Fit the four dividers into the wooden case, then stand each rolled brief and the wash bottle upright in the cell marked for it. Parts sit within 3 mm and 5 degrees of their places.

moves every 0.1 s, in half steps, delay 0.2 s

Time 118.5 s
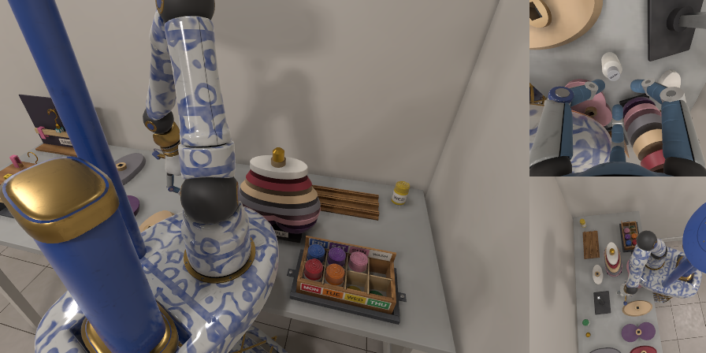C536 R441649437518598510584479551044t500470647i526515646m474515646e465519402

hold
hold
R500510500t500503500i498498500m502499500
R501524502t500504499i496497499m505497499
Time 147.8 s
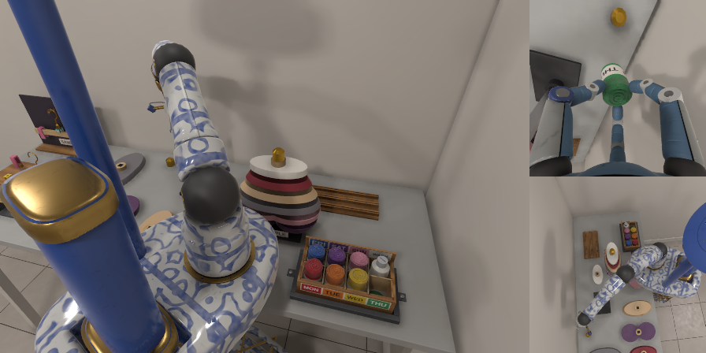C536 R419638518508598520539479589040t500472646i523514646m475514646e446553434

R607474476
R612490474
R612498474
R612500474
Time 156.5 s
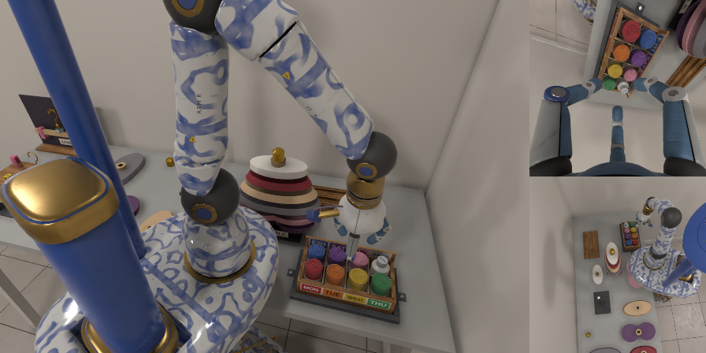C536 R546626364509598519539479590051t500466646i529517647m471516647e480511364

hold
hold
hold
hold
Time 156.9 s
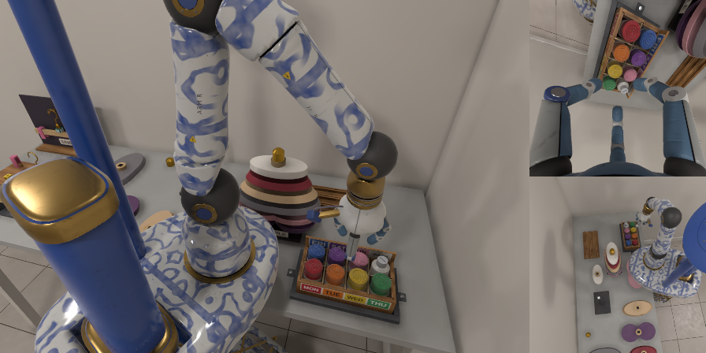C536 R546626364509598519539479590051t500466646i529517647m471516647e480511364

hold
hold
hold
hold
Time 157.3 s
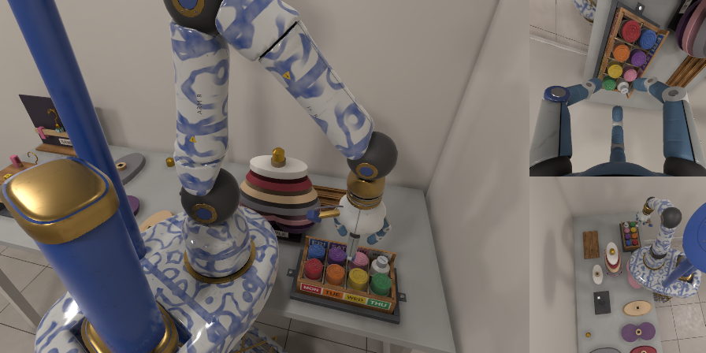C536 R546626364509598519539479590051t500466646i529517647m471516647e480511364

done
